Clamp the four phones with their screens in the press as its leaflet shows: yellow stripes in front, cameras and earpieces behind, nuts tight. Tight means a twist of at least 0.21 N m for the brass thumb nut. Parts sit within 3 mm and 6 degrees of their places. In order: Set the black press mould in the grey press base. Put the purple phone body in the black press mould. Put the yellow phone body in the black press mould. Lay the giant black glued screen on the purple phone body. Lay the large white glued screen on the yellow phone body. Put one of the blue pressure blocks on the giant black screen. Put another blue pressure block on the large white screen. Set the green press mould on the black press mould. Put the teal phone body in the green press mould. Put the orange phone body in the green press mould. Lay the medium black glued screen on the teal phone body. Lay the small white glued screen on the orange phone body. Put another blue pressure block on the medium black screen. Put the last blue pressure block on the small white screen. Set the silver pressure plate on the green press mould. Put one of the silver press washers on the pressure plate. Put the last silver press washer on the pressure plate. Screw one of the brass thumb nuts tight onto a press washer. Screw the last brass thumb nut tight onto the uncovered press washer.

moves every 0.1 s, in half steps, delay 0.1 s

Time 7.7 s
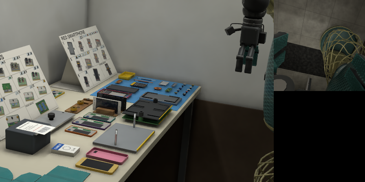C518 R604596626499600500538500593112e608501740

hold
Re490510503
Re472528508
R500500500e462540511
Re459544511
Re461546510
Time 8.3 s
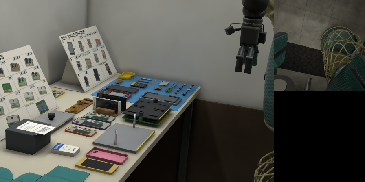C518 R604596626499600500538500593112e603507742

Re467540507
hold
hold
hold
B501500501
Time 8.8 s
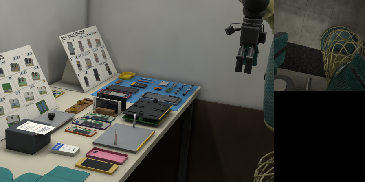C518 R605596626499600500538500593112e597514743

B509500509
B523500524
B537501539
R492502499 B547502549
B552503553
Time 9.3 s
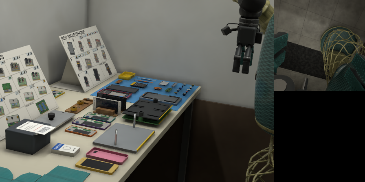C518 R599596623499600500530500596112e584514740

B551502551
B544502543
B532501533
B517500516
R507498502
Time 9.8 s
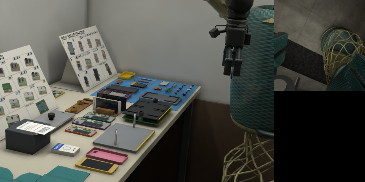C518 R589597615500600500514500599112e554514727

hold
hold
hold
R499500498
hold
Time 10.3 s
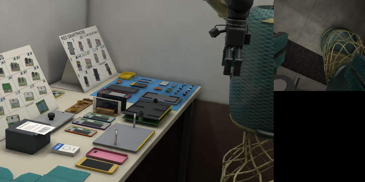C518 R589597615499600500514500599112e552514726

hold
hold
R486512517500502500500
R470526536500502500460
R455536555500504500460
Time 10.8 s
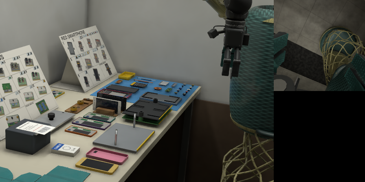C518 R587598617499600500515500599112e552514728

R445544565500506500460
R444548567500506500460
R442548568500506500469
R442546568e480518569
R442546568500504500500
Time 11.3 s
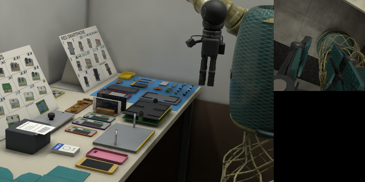C518 R572611635500600500519500598040e544520745

R445546568500506500500
R442548568501506502500
R442548568501506502500
R444548567500506500500
R442546568500506500500
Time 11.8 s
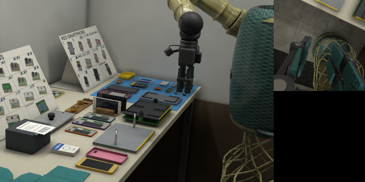C518 R556625655500600499524501597040e539527765

R442546568503506500500
R442548568503504500500
R444548567500504500500
R442548568500506500500
R442546568501506502500
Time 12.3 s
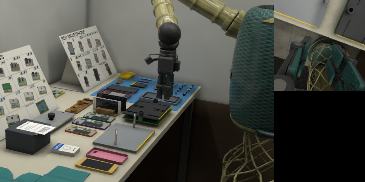C518 R540638674501600500529500596040e537537784

R444546567501506502500
R447544564
R458536549500504500500
R470524533
R483512517501502502500
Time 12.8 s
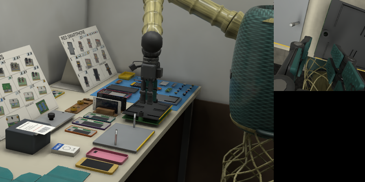C518 R526650690501600500534500594040e538545799

R492504507
hold
R500500500
hold
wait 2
R494522502500500500488
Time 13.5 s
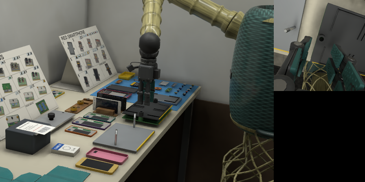C518 R524651692500600500534500594040e538546801

R487542506
R484550506500502503500
R485546505
R493536504
R498524501
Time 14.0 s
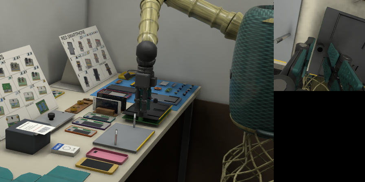C518 R521660693499600500535500594028e536552800

R500510500
hold
hold
R500500500500500500472
hold
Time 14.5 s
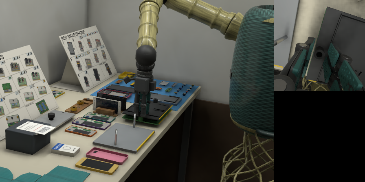C518 R521664694499600500535500594028e535553800

hold
hold
hold
hold
R498476494
R494452487
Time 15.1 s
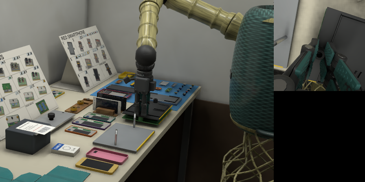C518 R521664693499600500535500594015e535553800

R485440468
R477444446
R467458428
R462472419
R461486415
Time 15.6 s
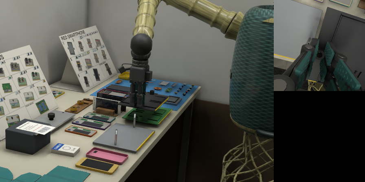C518 R514650680499600500535500594015e534548792

R460498410
R460506410
R460508413
R461506415
R462506419
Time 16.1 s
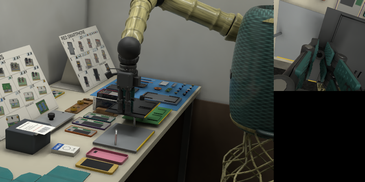C518 R503650656500600500535500594015e528552769

R470504434
R481502456
R489502478
R495500491
hold
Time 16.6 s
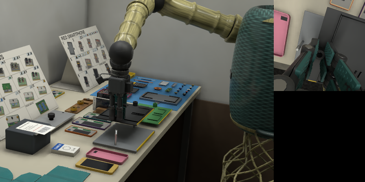C518 R497651642499600500535500594015e526557753

hold
hold
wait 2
R502500480504498499500
R502500459
R504502446504500499500
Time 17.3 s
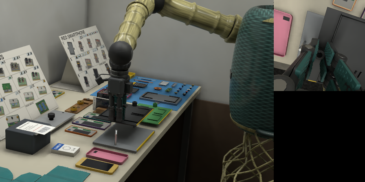C518 R497651640499600501534499594015e526558751

R504502449504502499500
R504502468
R503502485503500500500e505496478
R500504497
R502508499
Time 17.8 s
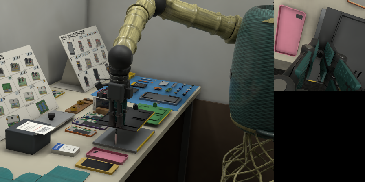C518 R497653630500600503535497594015e526559740

R502512499
R500514500
R500508500
hold
hold
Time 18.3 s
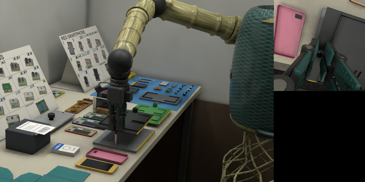C518 R497656630500600503535497594015e526561739

R503506500
R500516500
R500520500
R500518500
hold
R501500502
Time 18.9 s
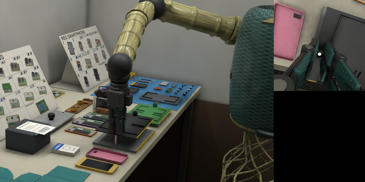C518 R498660630500600503535497594015e526563738

hold
hold
R500516500
R500532500
R500536500500500500500
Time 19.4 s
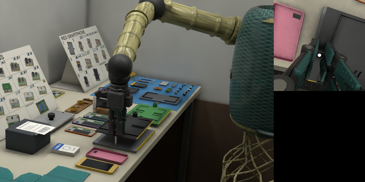C518 R498661630500600503535497594015e525564738

R502532499
R502524499
R500516500
hold
hold
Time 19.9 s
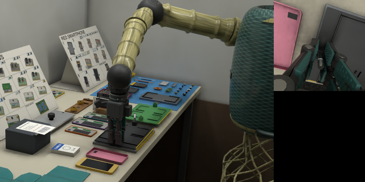C518 R497669630500600503535497594015e524569737

hold
R500500500500500500513
hold
hold
hold
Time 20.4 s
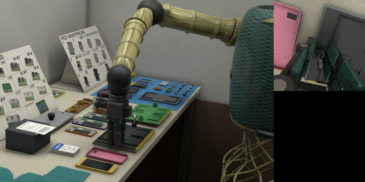C518 R497670630500600503535498594028e524569737

hold
hold
R500474500
R501448502500500500540
R500424506500500500540
R496416514500500500540e510448521
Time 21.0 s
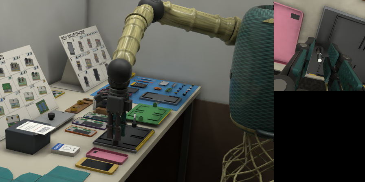C518 R497662630500600503535498594031e525566738

R488434529500500500535
R485462544
R477496565
R470522581
R466532587499498498500
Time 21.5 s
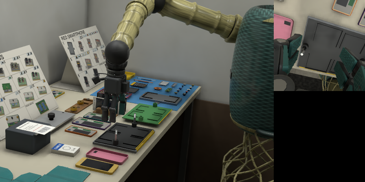C518 R493651643499600503535498594075e526557749

R468534588
R468536588498500501500
R469536587
R466534587
R468532583
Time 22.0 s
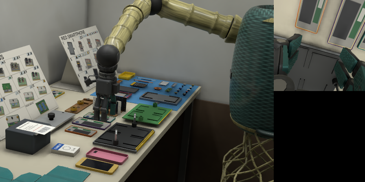C518 R484661667499600501534499594075e525562770

R477526565500500500500
R485518544
R491508523
R497502508
R498500501
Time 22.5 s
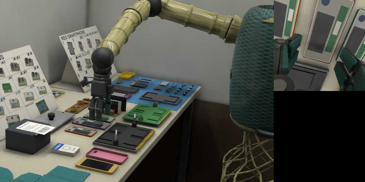C518 R479666681499600501534499594074e526566782

R500500500
hold
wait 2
R499512496496500501500
R498524494490500503500
R498528494490502503500
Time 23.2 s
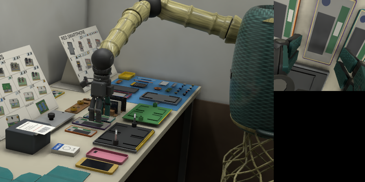C518 R479668680499600499534502594074e526567782

R499522496493502504500
R500516494
R500512497
hold
hold
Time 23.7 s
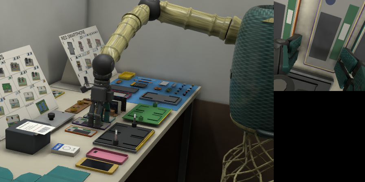C518 R478673679497600494535506594074e526571784

R499500498
hold
R499500496
R499500496
hold
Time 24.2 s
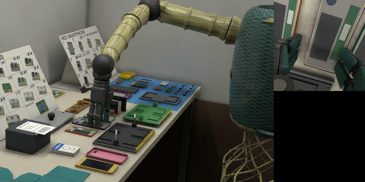C518 R478674679497600494535506594075e526571784

hold
R500496500
R500490500
R500490500
R500492500
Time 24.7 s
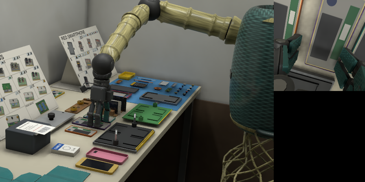C518 R478672679497600494535506594075e526570783

hold
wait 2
R501502502
R501506504
R501508504
R501508502
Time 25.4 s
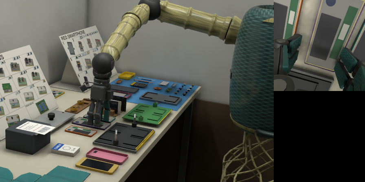C518 R478672679497600494535506594074e526570784

R502506499
hold
hold
R499500498
R499500496
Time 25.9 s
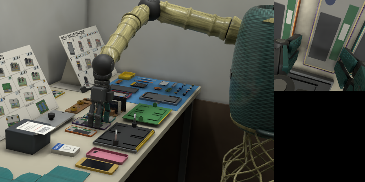C518 R478674679497600494535506594075e526571784

R499500496
hold
R499498498
R499494498e502492499
R500490500e503488500
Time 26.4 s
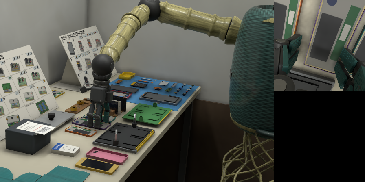C518 R478673679497600494535506594074e525571783

R500490500
R500494500
hold
hold
R504502505504500499500
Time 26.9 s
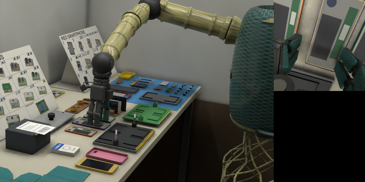C518 R478672679497600494535507594074e526569783

R506506510509500495500
R503508510509502495500
R501510507506502498500
R501512504504500499500
R503512500
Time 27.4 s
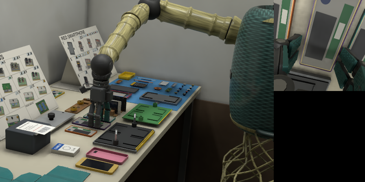C518 R479674681500600500536500593074e525569781

R502508499
hold
hold
R500500500498500501488
hold
R500500500500500500500
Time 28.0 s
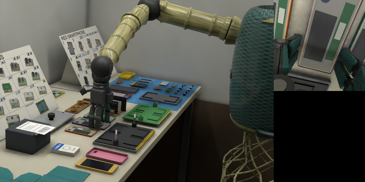C518 R479675681499600501536500593073e525570781

hold
hold
hold
R505472493500500500504
R513448484
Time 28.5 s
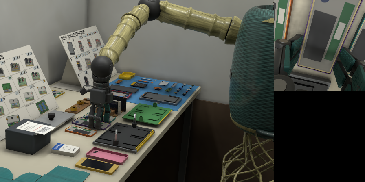C518 R479675681499600501536500593070e525570781

R528440465
R543450445
R555468426
R563484420
R566490417500498500500
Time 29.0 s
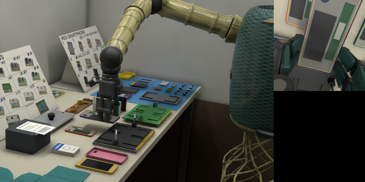C518 R490662667499600501536500593070e526562774

R567492416
R566498414
R561504421
R547512438
R531518460
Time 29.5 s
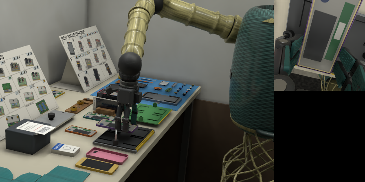C518 R507662644499600501535499594070e525560755

R516514481
R506506492
R503502497
hold
hold
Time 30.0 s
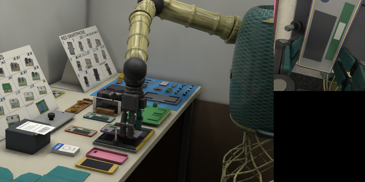C518 R510665640499600500535500594070e525562750

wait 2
R500512500500498500500
R499526498
R499528498
R500520500500500500510
R502510499500500500505
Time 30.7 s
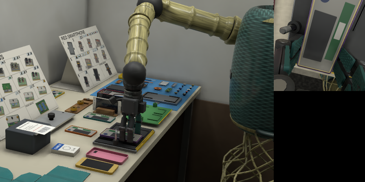C518 R510669640499600500534500594070e524564749

hold
hold
hold
hold
R500472503e505476503
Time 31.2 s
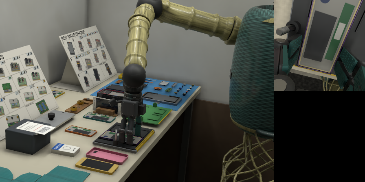C518 R510671640499600500534500594075e524565748

R498444507
R491438521500506500500
R483450541500512500500
R471468567502520499500
R462484588502526499500
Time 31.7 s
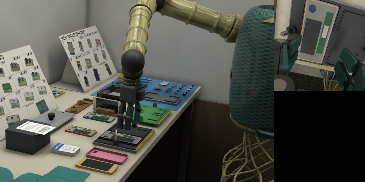C518 R508659645499600500538500592075e526557755

R457494595500530500500
R456496596500530500500
R454496597502528499500
R454496597502528499500
R453498596501530502500
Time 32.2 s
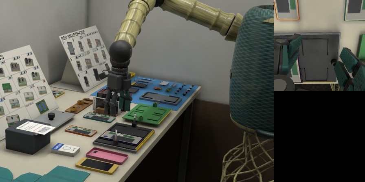C518 R495656673500600501564500577075e529554776

R453498596501530502500
R453496593502528499500
R450498593502528499500
R449496594500530500500
R447496592500530500500
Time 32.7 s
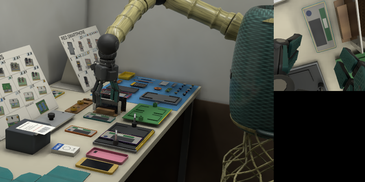C518 R482656700500600501583499556075e534553795

R446496591501528502500
R445498589501528502500
R445496589500528500500
R442496589500530500500
R439498586503530500500
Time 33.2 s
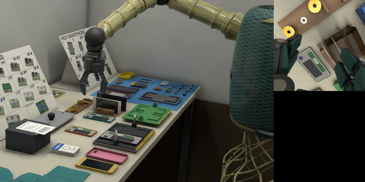C518 R467655725501600500595499531075e539555810

R438502585503528500500
R436510582501528502500
R434518580500528500500
R432522577500528500500
R428522572501528502500
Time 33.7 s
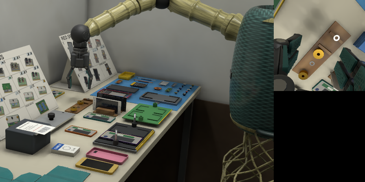C518 R451657747501600500600499506075e540560815

R424524568501528502500
R420524563501528502500
R413526556501528502500
R413524546501528502500
R428520530501522502500
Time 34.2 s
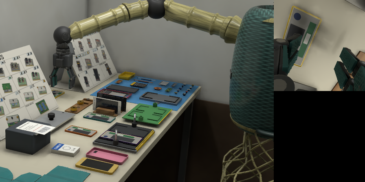C518 R427664767502600500597498476075e534571810

R451514516503514503500
R473506505503508503500
R487500500
hold
hold
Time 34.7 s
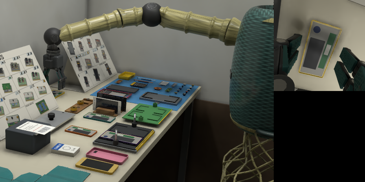C518 R417666771501600501594499466075e529580800

R499500498
hold
hold
R502498499
hold
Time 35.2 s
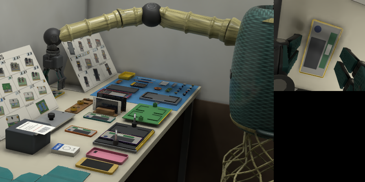C518 R417667771501600501594499467075e529580800

hold
R506514510
R513526521498502501500
R512528524
R510524521e506500513
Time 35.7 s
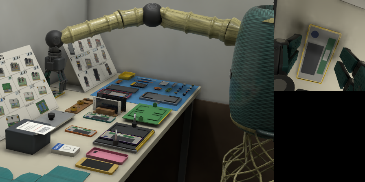C518 R419670774500600500594500466075e530581803

R505520509e501504504
R503514500e500504500
R500508500e499506498
R500502500
hold
